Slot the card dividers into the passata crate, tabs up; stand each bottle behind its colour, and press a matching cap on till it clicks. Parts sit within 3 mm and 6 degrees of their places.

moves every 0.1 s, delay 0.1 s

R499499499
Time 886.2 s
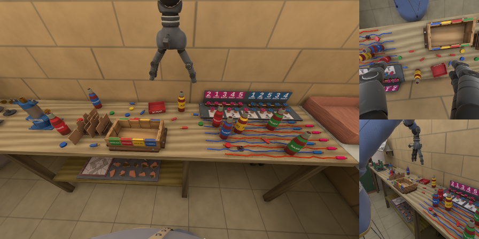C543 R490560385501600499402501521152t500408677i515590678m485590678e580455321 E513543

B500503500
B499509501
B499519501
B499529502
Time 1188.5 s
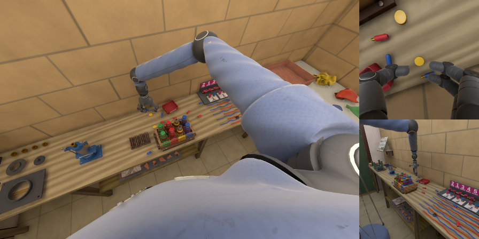C557 R434714410500600500400500505041t500468659i515531660m485531660e525572389 E485557

R500511499
R500521499
R500527499
R500526499e488519494
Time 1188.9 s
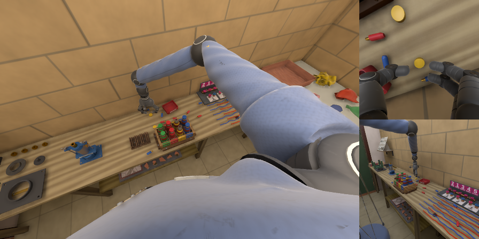C557 R433721410500600500400500505041t500468659i515531660m485531660e524576389 E485557

R500519500
R499512499
R500508498
hold
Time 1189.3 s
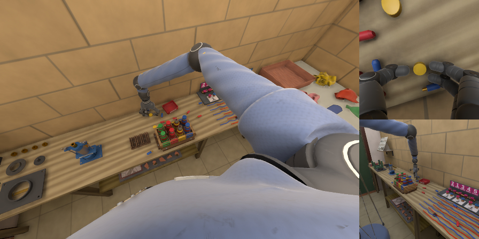C557 R434729410500600500400500505041t500468659i515531660m485531660e522582386 E485557

R500500499500500500500
hold
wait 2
Rt500505500i500495500m500495500
hold
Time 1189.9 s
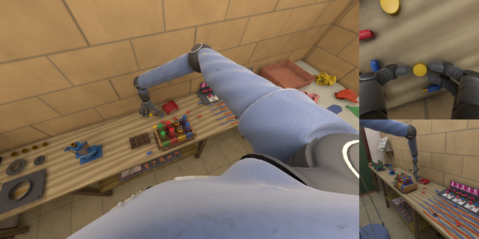C557 R434730410500600500400500505041t500468659i515531660m485531660e522582386 E485557

Rt500505500i500495500m500495500
Rt500503500i500495500m500495500
Rt500502500i500495500m500495500
Rt500502500i500495500m500495500
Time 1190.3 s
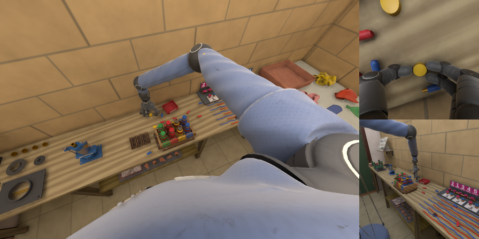C557 R434730410500600500400500505030t500473659i515525660m485525660e522582386 E485557

Rt500503500i500495500m500495500
Rt500504500i500495500m500495500
Rt500499500i500500501m500495500
Rt500501499i500499499m500499499
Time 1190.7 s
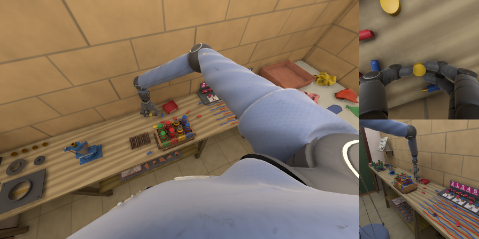C557 R434730410500600500400500505022t500475659i515520661m485520660e522582386 E485557

Rt500503497i500497498m500498498
Rt500505497m500498498
Rt500504499
Rt500504499
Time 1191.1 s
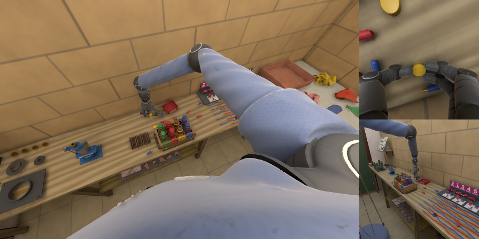C557 R434730410500600500400500505022t500475658i515520660m485519660e522582386 E485557

hold
Rt500505498i500495498m500496498
hold
R499496498
R499490498m500495498
R499478499
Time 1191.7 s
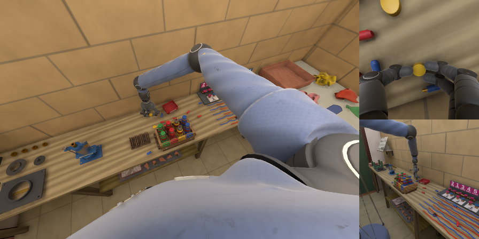C557 R434729410500600500400500505022t500476658i515520660m485519660e522582386 E485557

R500465499500501500500
R504455496500503500500e512473508
R511451492500505500500e521471509
R520453485500507500500t500506498i500494498m500494498e531474509
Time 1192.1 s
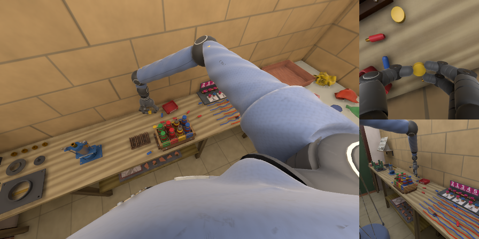C557 R435717410500600500400500507022t500476658i515520660m485519660e527574389 E485557

R531461478499508500500e541479508
R538467474499508500500e545482506
R540469473499509500500i500494497m500494497e546483504
R541469472499509499500
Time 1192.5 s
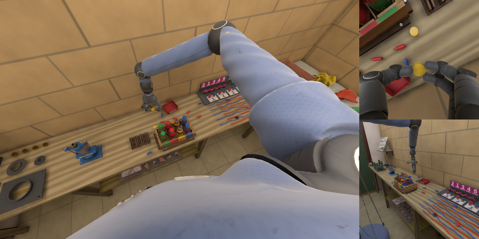C557 R446700402499600501402499518021t500476658i515520661m485519661e544564393 E485557

R540470471499509499500
R540470471499509500500
R541472471499509500500e545485497
R543477471499509499500
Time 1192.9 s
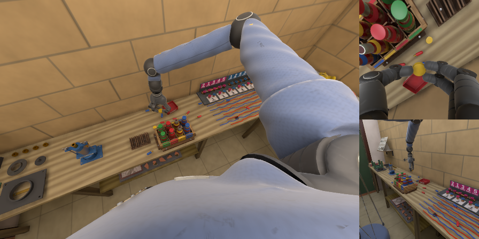C557 R464688391498600501405498531021t500476658i515520661m485519660e564557393 E485557

R544485470499508499500
R541491471499506500500
R536496474499505499500
R527497481499503499500
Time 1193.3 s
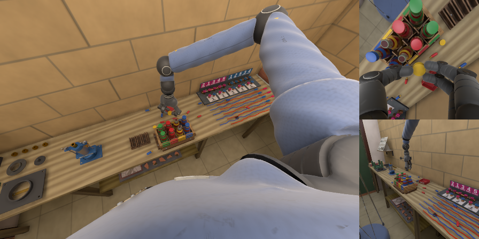C557 R482680379498600501409498541021t500476658i515520661m485519660e583553391 E485557

R517498487499502499500
R509499492
hold
Re502496499
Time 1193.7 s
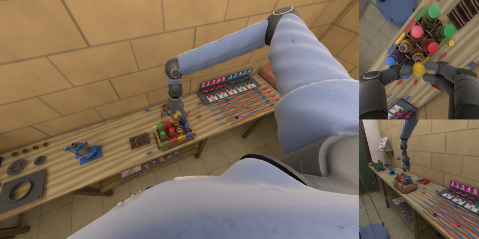C557 R490679374499600501410498545021t500476658i515520661m485519660e590553389 E485557

hold
hold
hold
R499505499
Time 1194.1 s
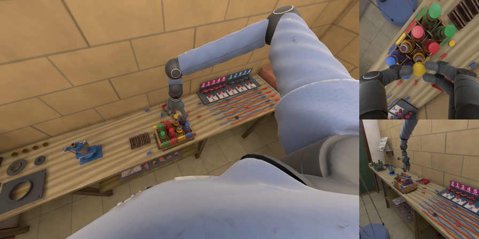C557 R491679374499600501410499545021t500476658i515520661m485519660e590552389 E485557

R499512499
R499520499e499512500
R499522500
R499518499
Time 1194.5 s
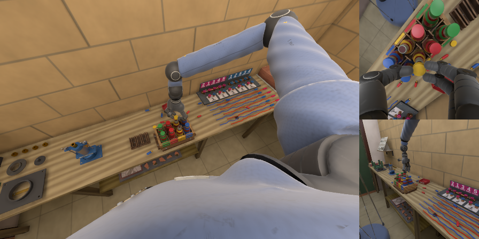C557 R491683374499600500410499545021t500476658i515520661m485519660e589556389 E485557

R500512498
R500507499
R499506499
hold
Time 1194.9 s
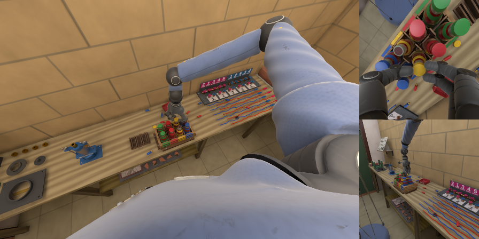C557 R491691374499600500410499545021t500476658i515520661m485519660e588560389 E485557

hold
hold
Rt500504499i500496498m500495497
R500498498t500501499i500498499m500498499
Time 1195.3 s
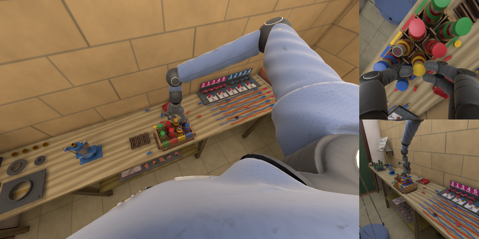C557 R491692374499600500410499545021t500476659i515520660m485519660e588561389 E485557

R500496498t500499500i500501500m500501500
R499494499t500498500i500502500m500502500
R499492499t500497500i500504500m500504500
R499491498t500495500i500505500m500505500
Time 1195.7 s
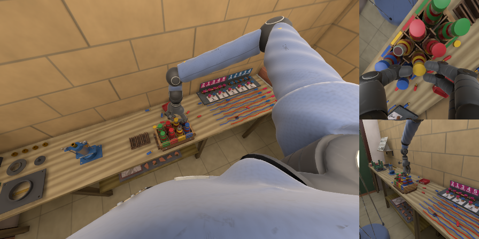C557 R491691374499600500410499545024t500474659i515521660m485520660e588560389 E485557

Rt500498500i500505500m500505500
R499497499
Rt500501500
Rt500501500
hold
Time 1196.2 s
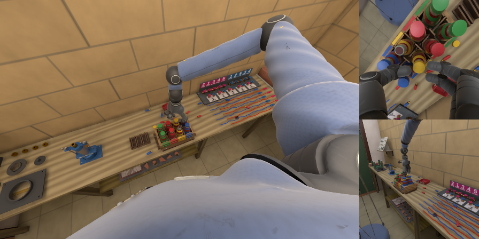C557 R491689374499600500410499545032t500472659i515526661m485526660e589559389 E485557

hold
Rt500505500i500495500m500495500
R499499498500500499500
Rt500505500i500494500m500494500
Rt500503500i500494500m500494500
R499499499t500503500i500494500m500494500
